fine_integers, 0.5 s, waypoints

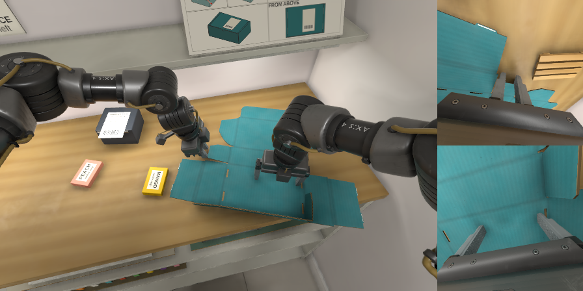R 603 -87 876, 11 2 -99, 20 -98 0, 110. L 615 156 882, 24 -19 -95, 92 34 17, 19. Base. Camera 226 -60 1471, 57 24 -79, 37 -93 -2
60284,-8682,87567,-31116,-3094,-1739,10975,61469,15578,88220,16447,23012,-168,1936,0,0,0

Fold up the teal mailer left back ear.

60242,-8708,86168,-31168,-3043,-1636,11000,62384,11351,92094,17016,23354,565,1947,4,0,-6
